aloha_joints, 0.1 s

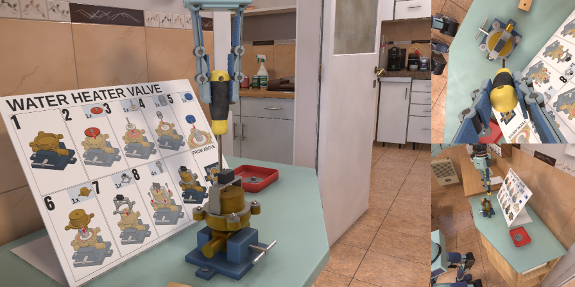R joints 10 26 48 76 -18 87 -94, 496 192 1106, 0 1 -100, 76 65 0, 31. Torso joints 284. Base. Camera 239 718 1157, 44 -87 -23, -90 -44 -3
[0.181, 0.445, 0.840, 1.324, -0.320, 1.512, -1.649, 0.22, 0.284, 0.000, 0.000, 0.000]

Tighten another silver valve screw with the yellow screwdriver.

[0.112, 0.423, 0.729, 1.327, -0.272, 1.495, -1.184, 0.16, 0.284, 0.000, 0.000, 0.000]
